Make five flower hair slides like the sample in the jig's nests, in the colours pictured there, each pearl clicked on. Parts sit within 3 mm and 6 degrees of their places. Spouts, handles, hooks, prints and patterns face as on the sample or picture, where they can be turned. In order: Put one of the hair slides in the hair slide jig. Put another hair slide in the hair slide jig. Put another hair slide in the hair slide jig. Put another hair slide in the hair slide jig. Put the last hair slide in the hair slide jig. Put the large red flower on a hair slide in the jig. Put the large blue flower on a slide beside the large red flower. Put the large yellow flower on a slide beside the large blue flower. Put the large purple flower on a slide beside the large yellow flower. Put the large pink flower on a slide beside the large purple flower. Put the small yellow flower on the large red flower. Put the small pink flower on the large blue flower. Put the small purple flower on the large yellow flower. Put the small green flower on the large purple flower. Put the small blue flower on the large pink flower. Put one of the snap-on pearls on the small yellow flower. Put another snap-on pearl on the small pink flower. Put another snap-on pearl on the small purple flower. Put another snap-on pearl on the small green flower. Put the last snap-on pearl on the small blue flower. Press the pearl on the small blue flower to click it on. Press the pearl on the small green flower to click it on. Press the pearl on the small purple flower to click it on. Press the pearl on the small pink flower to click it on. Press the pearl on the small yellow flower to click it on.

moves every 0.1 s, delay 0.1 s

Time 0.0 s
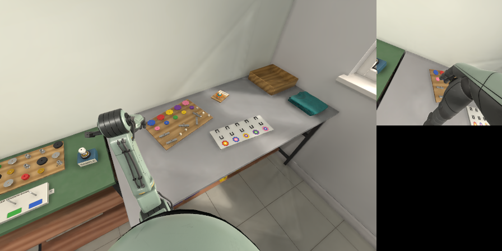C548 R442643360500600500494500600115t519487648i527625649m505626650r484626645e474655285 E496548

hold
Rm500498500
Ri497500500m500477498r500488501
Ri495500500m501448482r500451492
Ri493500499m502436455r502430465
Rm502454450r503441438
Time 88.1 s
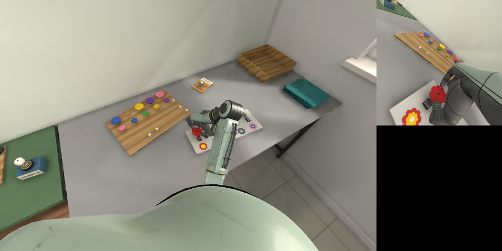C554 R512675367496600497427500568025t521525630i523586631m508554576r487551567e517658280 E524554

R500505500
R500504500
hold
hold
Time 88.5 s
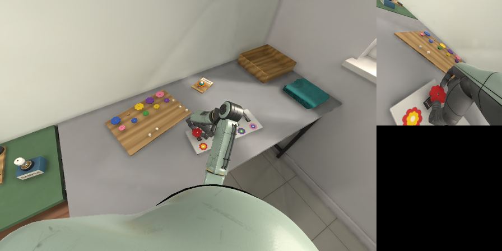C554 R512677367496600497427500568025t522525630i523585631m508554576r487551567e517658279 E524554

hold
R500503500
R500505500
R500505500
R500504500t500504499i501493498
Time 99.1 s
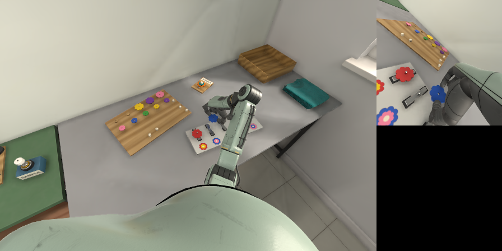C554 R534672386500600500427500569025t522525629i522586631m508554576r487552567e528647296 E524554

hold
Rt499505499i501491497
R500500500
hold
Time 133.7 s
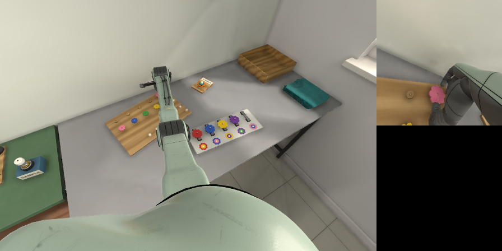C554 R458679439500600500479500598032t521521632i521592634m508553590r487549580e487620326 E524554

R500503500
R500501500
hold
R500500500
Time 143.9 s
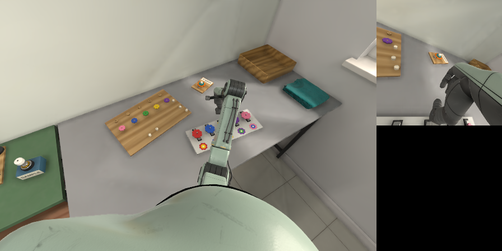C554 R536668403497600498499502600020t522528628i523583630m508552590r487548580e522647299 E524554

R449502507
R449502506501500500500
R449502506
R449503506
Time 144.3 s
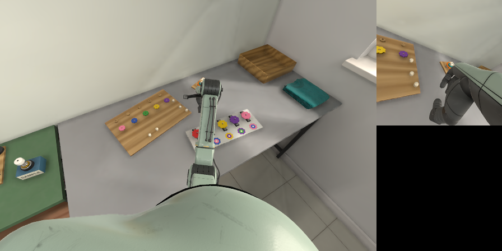C554 R513669406498600499499501600020t522529628i523583630m508552590r487548580e512649299 E524554

R449503507500500499500
R449504507
R449504507
R449505506
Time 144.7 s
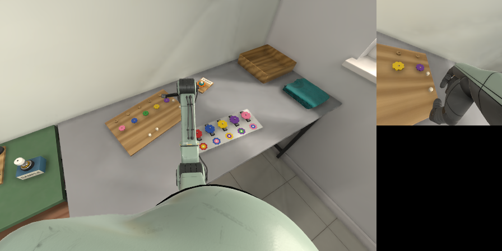C554 R490671409499600499499501600020t522529628i523583630m508552590r487548580e502648300 E524554

R449505506501499500500
R450505506
R456505505
R464505504
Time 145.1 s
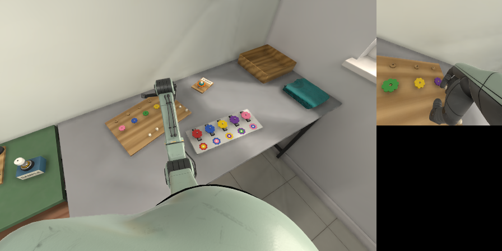C554 R468673411500600499498501600020t522529628i523583630m508552590r487548580e493645303 E524554

R473504503501500500500
R481504503
R487503502500500500500
R492502501
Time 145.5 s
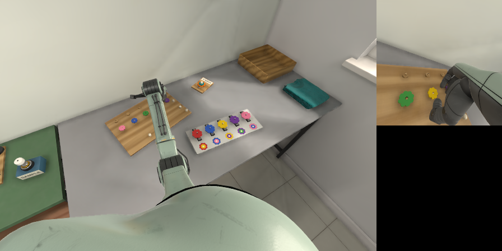C554 R458675413500600500499500600020t522529628i523583630m508552590r487548580e487643304 E524554

R496502500
hold
hold
hold
hold
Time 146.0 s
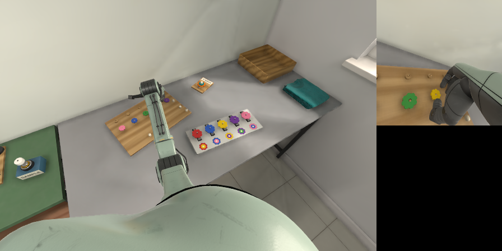C554 R456676413500600500498500600020t522529628i523583630m508552590r487548580e486643304 E524554

hold
R501500500
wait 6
R500500500500496500500
R500499501500492500500
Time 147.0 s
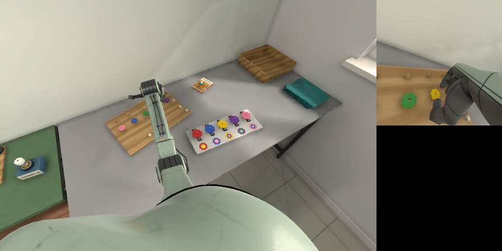C554 R456676413500600500498500600020t522529628i523583630m508552590r487548580e486643304 E524554

R500499501500488500500
R501500501500484500500
R501501500500481500500
R501500500500478501500
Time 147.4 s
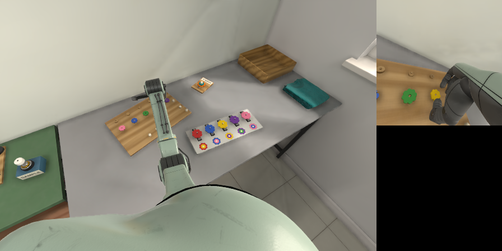C554 R456676414501600500481500598020t522529628i523583630m508552590r487548580e488643305 E524554

R501500501500476501500
R501500501500476501500
R500499501500479500500
R500499501500483500500
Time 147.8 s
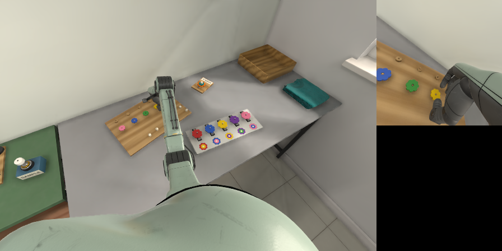C554 R456676414500600500448500585020t522529628i523583630m508552590r487548580e492640309 E524554

R501500500500487501500
R501500500500491501500
R500500500500494500500
R500500500499496500500
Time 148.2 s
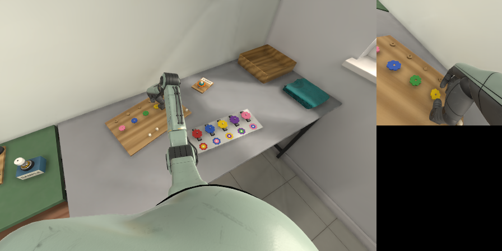C554 R456676414500600500431500573020t522529628i523583630m508552590r487548580e494637312 E524554

hold
R500499500500499500500
R500500500
hold
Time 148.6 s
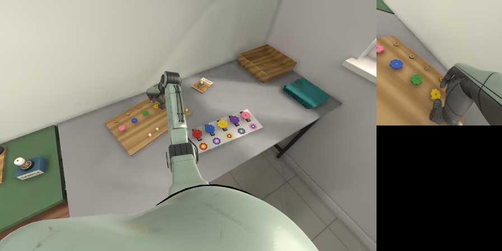C554 R456676414500600500428500570020t522529628i523583630m508552590r487548580e494636314 E524554

hold
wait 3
R499502501
R498505502
R498506501500501500500
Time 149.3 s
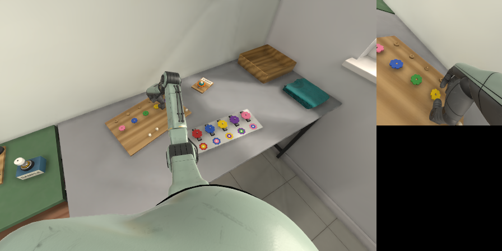C554 R456676414500600500428500570020t522529628i523583630m508552590r487548580e494636314 E524554

R498506501
R499507500
R500506500
R500505500
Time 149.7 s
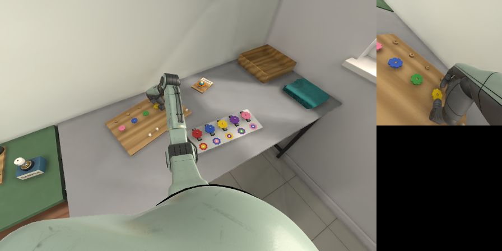C554 R455679415500600500429500570020t522529628i523583630m508552590r487548580e494636314 E524554

R500503500
hold
hold
hold
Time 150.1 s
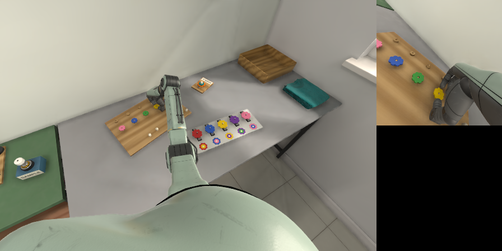C554 R455681415500600500429500570020t522529628i523583630m508552590r487548580e494637313 E524554

Rt500503500i500497500
Rt500505500i500496500
Ri500496500
Ri500496500
Rt500502500i500496500
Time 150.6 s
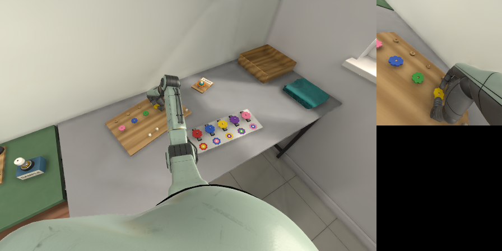C554 R455681415500600500429500570013t522533628i523580630m508552590r487548580e494637313 E524554

Ri501496500
Rt500499500i500499500m500500499r500500499
Rt500502498i500498498m500500497r500500497
Rt501504498i501496498m500499496r500500496
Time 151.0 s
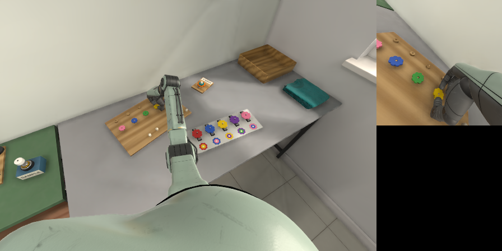C554 R455681415500600500429500570013t522533629i523578631m508552590r487548580e494637313 E524554

Ri501496498m500500496r500500496
R500498500t500505498i501494498m500500496r500500496
R500494500i501493498m500500496r500500497
R502489499m500500496r500500497
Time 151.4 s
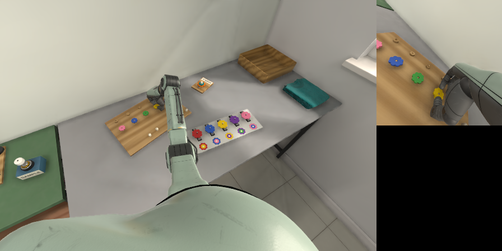C554 R455680415500600500429500570012t523534628i524578630m508552584r487548574e494637313 E524554

R505487497m500500496r500501497
R511486492
R519486487m500500496r500501497
R527488482
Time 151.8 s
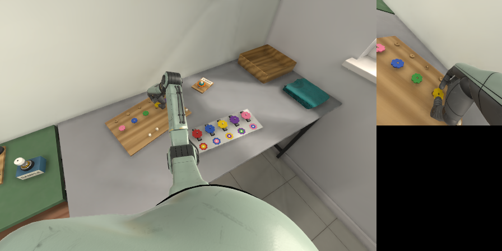C554 R459674412500600500429500570012t522534629i524578631m508552580r487549571e495637312 E524554

R534490477m500501497r500501497
R539492474
R540494472499499500500
R540496472m500501499r500502499
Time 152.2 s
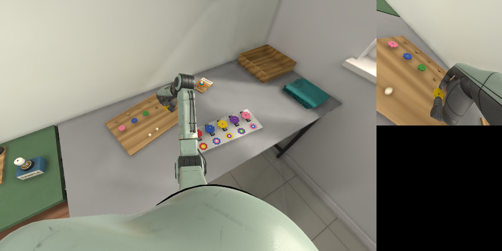C554 R474670402500600501429499570013t522534629i524578631m508553576r487550568e501644306 E524554

R541498473
R541500473
R540501472
R540501472
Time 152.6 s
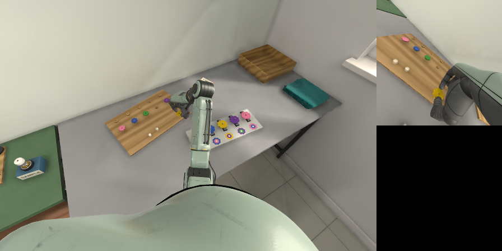C554 R491669390500600501428499570013t522534629i524578631m508554575r487552567e509650297 E524554

R540502473
R538503475
R532504478
R526504483
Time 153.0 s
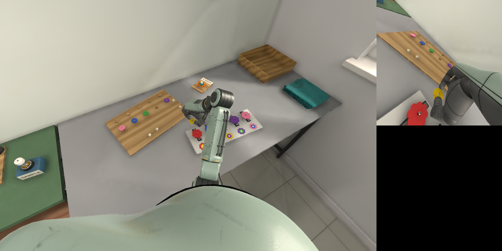C554 R508670379500600501428499570013t522534629i524578631m508554575r487552567e515654289 E524554

R519505487
R513504491
R508503495
R504503498
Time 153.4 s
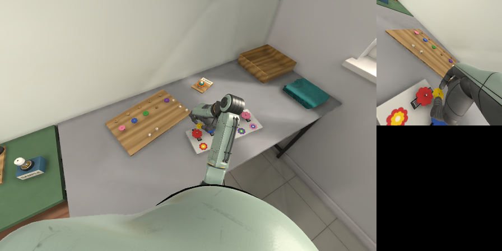C554 R515671373500600500428500570013t522534629i524578631m508554575r487552567e518656284 E524554

hold
hold
R500500500
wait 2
R500500500500499500500
hold
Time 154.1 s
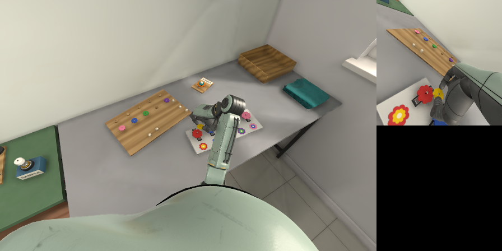C554 R516672373500600500428500570013t522534629i524578631m508554575r487552567e518656284 E524554

hold
R497501495500501500500
R493502490500502500500
R491503488
